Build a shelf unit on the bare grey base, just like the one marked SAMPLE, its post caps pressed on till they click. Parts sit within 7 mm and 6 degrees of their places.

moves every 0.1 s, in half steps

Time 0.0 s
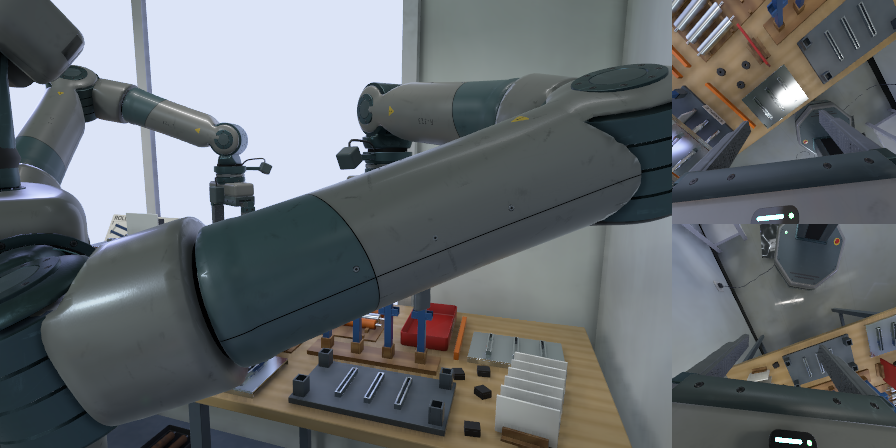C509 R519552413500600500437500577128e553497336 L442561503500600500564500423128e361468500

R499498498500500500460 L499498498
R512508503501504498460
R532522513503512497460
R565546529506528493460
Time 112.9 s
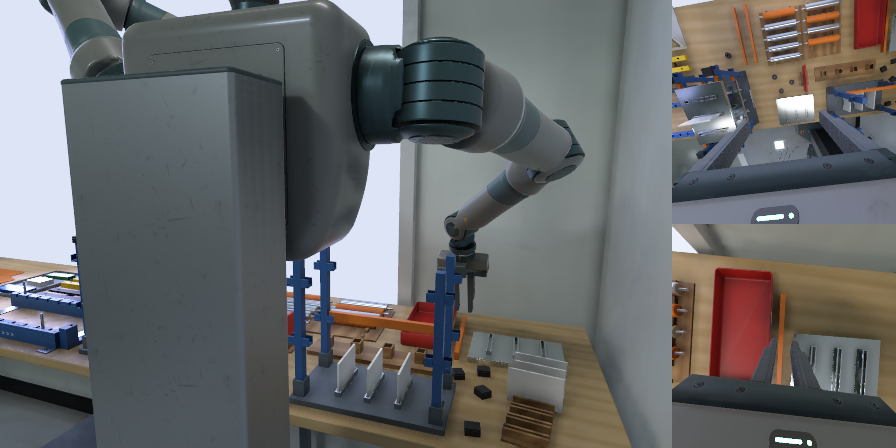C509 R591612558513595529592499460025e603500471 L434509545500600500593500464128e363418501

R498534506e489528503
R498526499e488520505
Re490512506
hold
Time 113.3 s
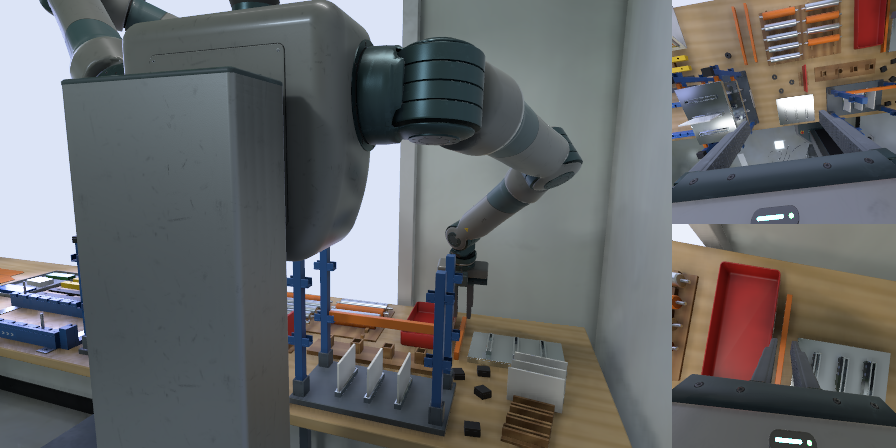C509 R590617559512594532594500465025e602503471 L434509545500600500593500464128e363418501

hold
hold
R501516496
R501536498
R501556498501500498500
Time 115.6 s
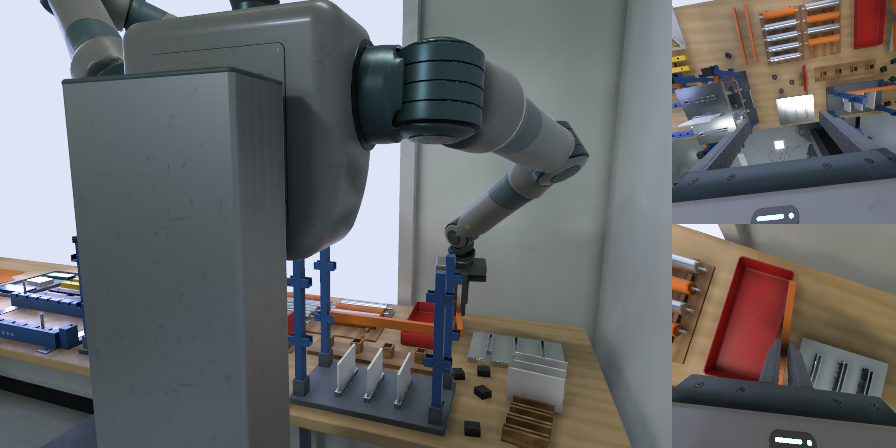C509 R586611557507594534599499483012e606498469 L434509545500600500593500464128e363418501

R407372439499396502500
R402392429499390502500
R404408421499388502500
R407420416499388502500
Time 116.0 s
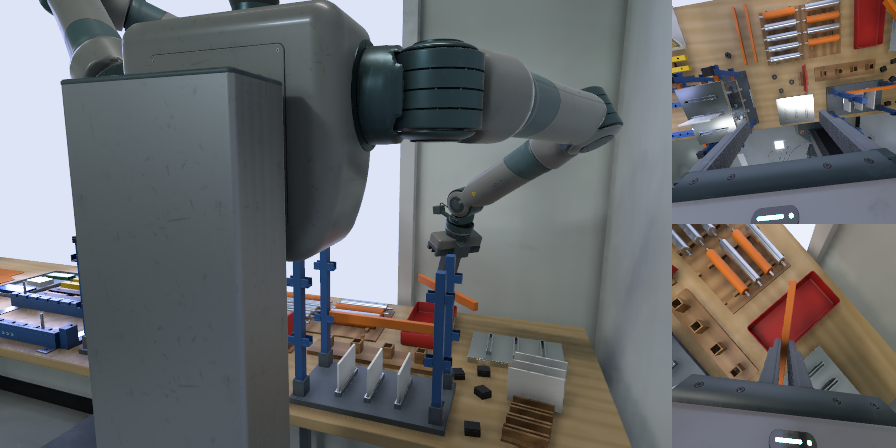C509 R571592547487594532591499541012e615485461 L434509545500600500593500464128e363418501

R411430409499388502500
R417436404499388502500e519482476
R425442398499388502500e516488482
R432448394499388502500e510490488 Le507500506
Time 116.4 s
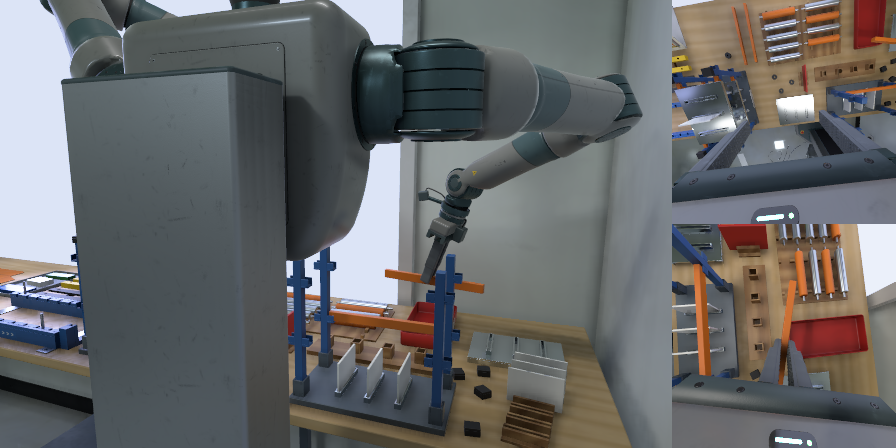C509 R557582532471594518550499587012e619481456 L434509545500600500593500464128e363417501

R440454390499388502500
R444458389499386502500
R451462387498386501500
R455466386498386499500e490492514
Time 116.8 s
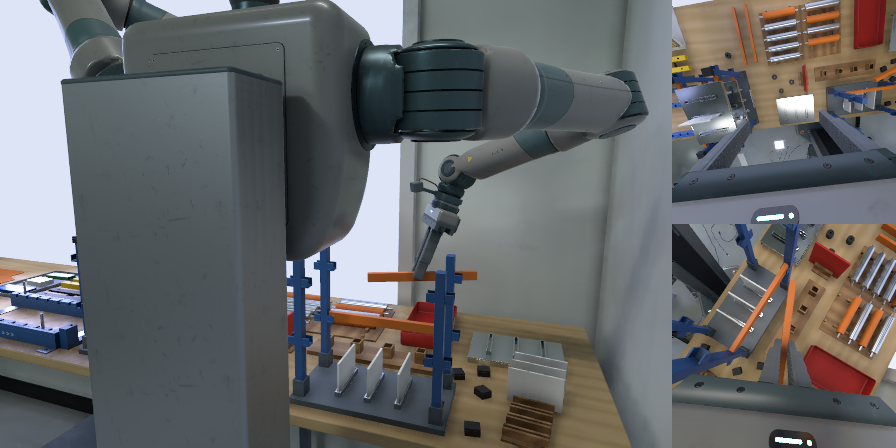C509 R549576517466594500496499600012e620480454 L434509545500600500593500464128e363418501

R458472382498388499500e483490522
R460474383498388499500e483488524
R460478383498388501500e474490534
R462482383498388501500e468490541
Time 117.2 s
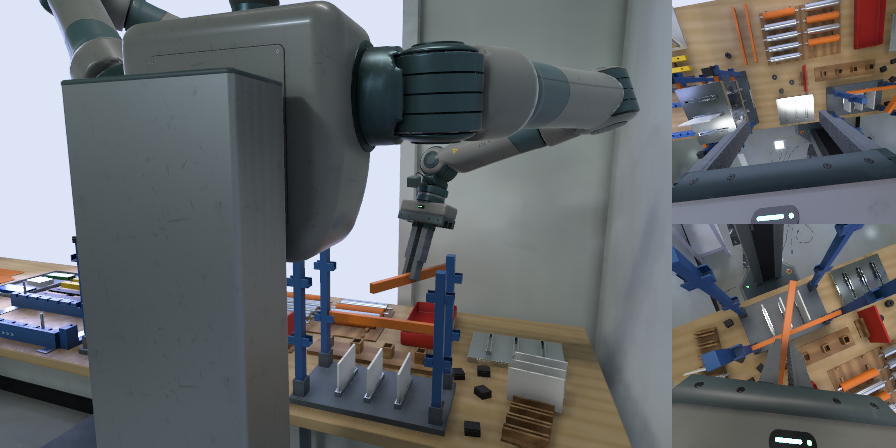C509 R542571496475594477432500573012e617477457 L434509545500600500593500464128e364418501

R462488383498388501500e465492544
R462492385500388500500e457496550
R459500387500390500500e446500560
R455504388498390499500e430502572
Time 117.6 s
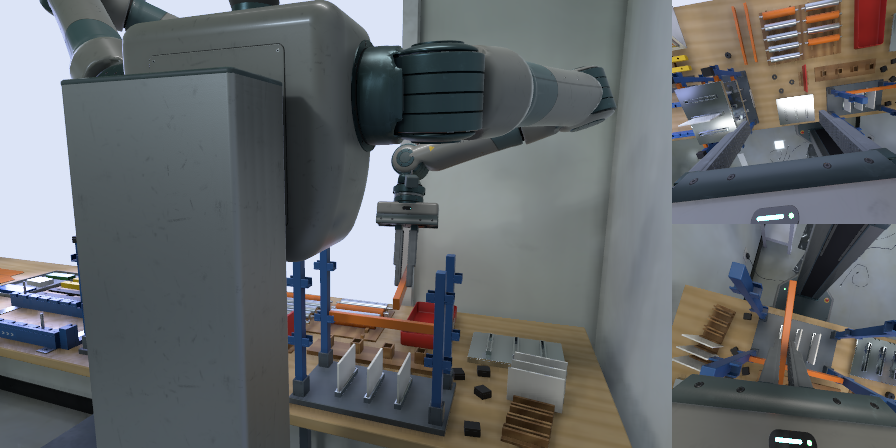C509 R535570477494594467402500518012e611476465 L434509545500600500593500464128e364418501

R448512388498390499500e410510585
R443520391498390499500e395518593
R434528394500390500500
R430540401500392500500
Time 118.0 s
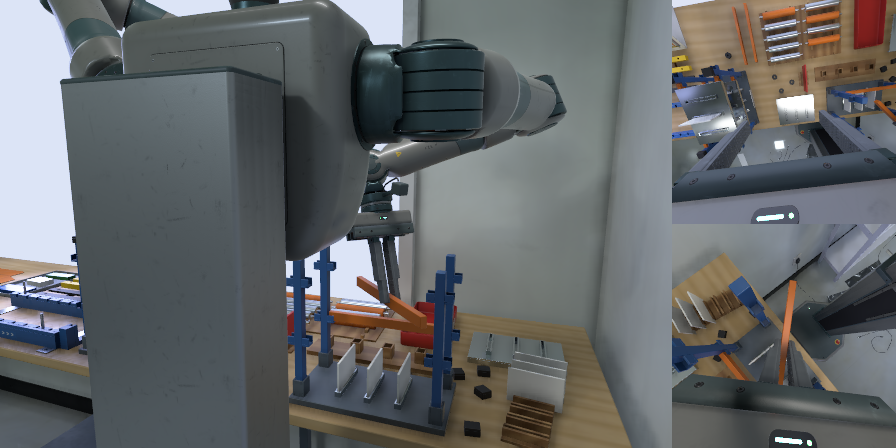C509 R526573460515594470410501456012e594478480 L434509545500600500593500464128e364417501

R430556418499400502500
R437566445499412502500
R460572487499424502500e382556544
R483572524500436500500e426538525
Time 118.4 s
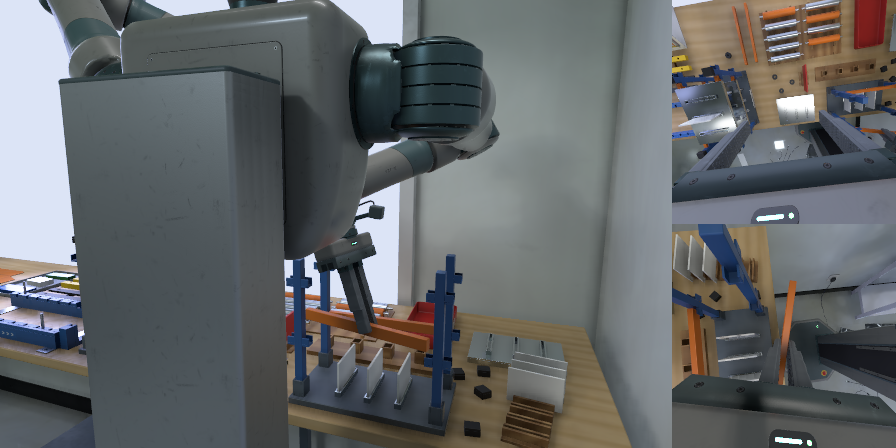C509 R515583450529594481445500416012e569490493 L433509545500600500593500464128e364417501

R504560545500456500500e473516509
R514544547500474500500e504508499
R514524533e511498497
Re511500497
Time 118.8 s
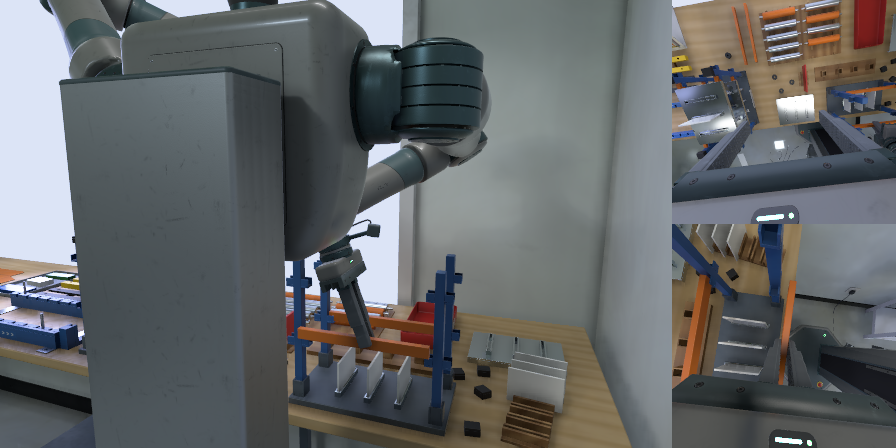C509 R516592457532594487463500407012e565493494 L434509545500600500593500464128e364417501

hold
R500498500502500501500
hold
hold
